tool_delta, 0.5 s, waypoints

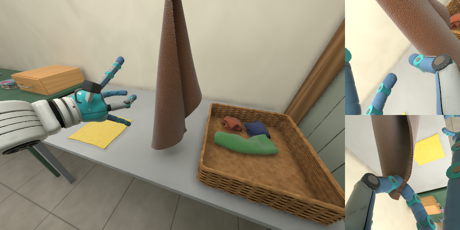R -2 -106 384, -21 94 27, -97 -22 3, 0, tips 0 -9 121, 83 0 119, 0 3 117, -75 0 122. L -127 157 315, 61 12 78, 79 1 -62, 27, tips 0 20 123, 93 0 112, 0 -20 123, -93 0 111. Base. Head 3 35. Camera 501, 0 58 81, 100 0 0

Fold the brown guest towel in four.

R500499500500500525500t500518487i503500498m500479482r500500500 L501512512505502499498t500499500i504500496m500501500r497500497
